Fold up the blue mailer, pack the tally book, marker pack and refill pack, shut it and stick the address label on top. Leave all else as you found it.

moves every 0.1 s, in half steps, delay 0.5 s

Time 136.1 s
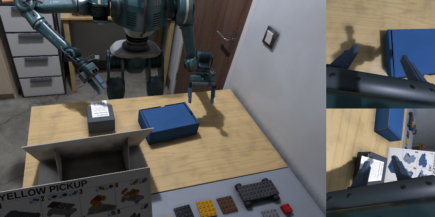C541 R451696495572554456543416467050e356630554 L568698491506585447401500488100e565698579

R483500512494498495500e500484510
R482498509494498495500
R481500510497496495500
R480498512495496493500
R473498517494496492500
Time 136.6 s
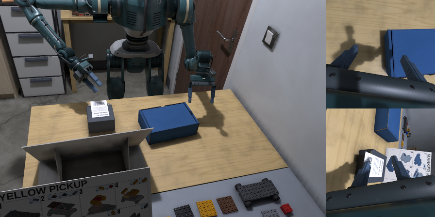C541 R445695497576548455540412473050e355625558 L568698491506585447401500488100e565697580

R473498517494496492500
R483500512
hold
hold
hold
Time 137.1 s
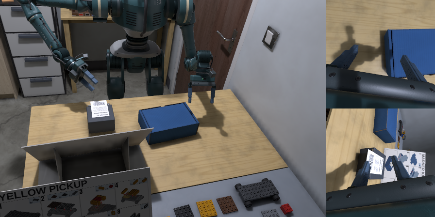C541 R440695500579542455536409479050e354622560 L568698491506585447401500488100e565698579

hold
hold
R500498500
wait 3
R501520498493500489484
R504540495486500476500
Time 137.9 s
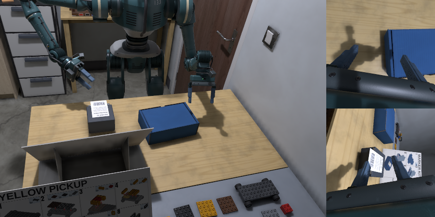C541 R437695502581538456533407482050e354619562 L568699491506585447401500488100e565698579

R505552491483500470500
R505550491484500472500
R505548491484500472500
R507546488484500472500
R521538474491500480500
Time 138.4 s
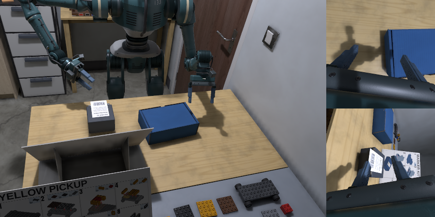C541 R437697502583532455528405485044e354621561 L568698491506585447401500488100e565698579

R533522460495500491500
R534508458
R525506469
R512502482
hold
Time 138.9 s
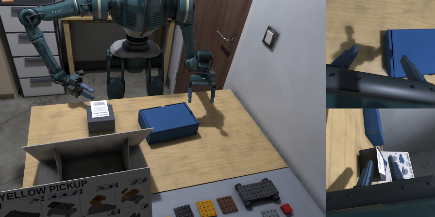C541 R438710499588503453503400499034e359642549 L568698491506585447401500488100e565698579

hold
hold
hold
hold
R499502502
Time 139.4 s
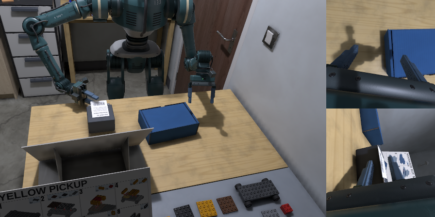C541 R445712491588500453500400500034e363650544 L568699491506585447401500488100e565698579

hold
hold
hold
R500500500500500500465 L500500500501500498460
L500500500501500498460
L500500500500500500460
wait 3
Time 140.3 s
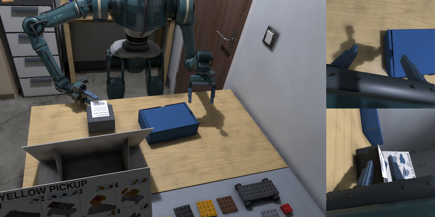C541 R444712491588500453501400500034e363650544 L568699491506585447401500488100e565698579

L500500500500500500460
L500500500500500500460
L500500500500500500467
hold
hold
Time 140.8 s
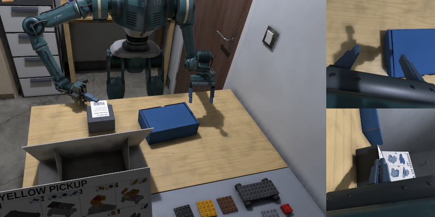C541 R444712491588500453500400500000e363650544 L568698491506585447401500488088e565698579

hold
hold
R500502500500500500500
hold
hold
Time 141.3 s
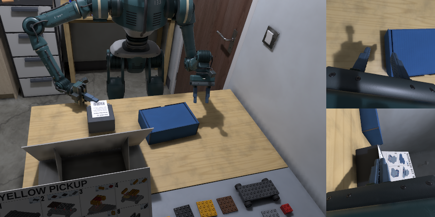C541 R444712491588500453500400500000e363650544 L568698491506585447401500488044e565698579

R500486503
R499460504
R512436504 L491498492
R538426500 L475496480503500500500
R571440496500498500500 L460496467507500501500
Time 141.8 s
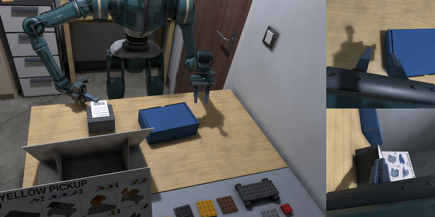C541 R444712491588499453499400501000e363650544 L568699491506585447401500488042e565698579

R594470492500496500500 L452496458509500502500
R607492489500494500500 L449494455509500502500
R611500487e541560456 L446492456510500500500
R613500489500496500500e548560454 L446492456508500499500
R613502489500496500500e555564457 L446494456507500501500
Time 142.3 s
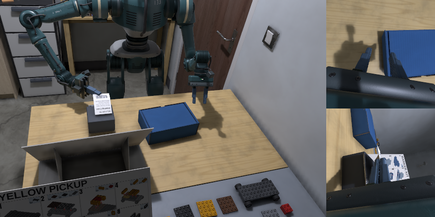C541 R450699492588500453500400500000e360644547 L564698488506586449401500488042e564697577

R611500487e560566464 L447494454509500502500
R611502487500498500500 L446494456509500502500
R608502488500496500500 L449492458507500501500
R608502488500496500500 L450494460507500501500
R605502488e580556480 L458494463507500501500
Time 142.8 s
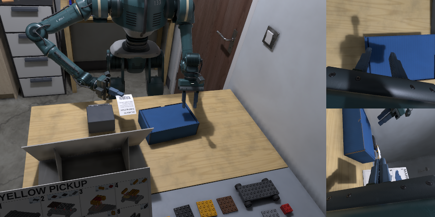C541 R478697489590500456500400500000e368655538 L550696477506590456401501488042e557693562

R597502489502498501500e579548482 L464494468504500501500
R580502490500498500500e567538487 L471496476504500501500
R560502492500498500500 L477498481
R536502493 L484498487502500501500
R515502497
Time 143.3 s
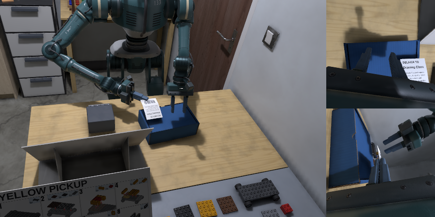C541 R507697486591499459499400500000e386672530 L537695466505593463401501488042e548685549

hold
hold
L500500500
hold
hold
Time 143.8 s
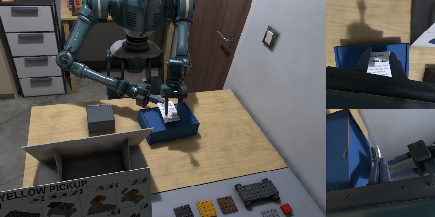C541 R523697484592499461499400500000e402681527 L531694460504594466401500488042e543679543

R498500499
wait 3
R500510500 L499514502503500500500
R500522500 L496528505507498501500
R500528500 L496538507509498502500
R500528500500498500500 L496542507510500500500
R500524500 L496542507510500500500
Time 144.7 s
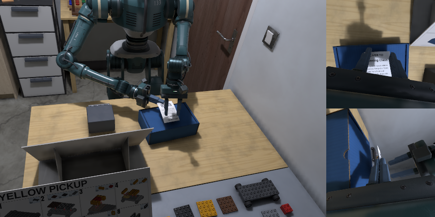C541 R523697484592500461500400500000e402682527 L531694460504594466401500488042e543679543

R500520500 L495538506509500502500
R502516501 L496532505
R500514500 L499528502503500500500
L502524501
L500520500
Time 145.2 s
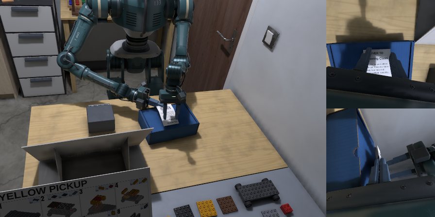C541 R523703484592500461500400500000e403681525 L530702462504596473401501488042e543680544

L500518500
L500516500
L502514501
L502514501
hold
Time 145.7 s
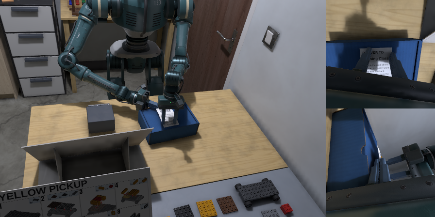C541 R523706483592499461499400500000e405681524 L529710462503597476401500487042e542682545

hold
R500498500499500502514 L502512501
hold
R500496503 L502510501
R498498506
R491498524
R480496540
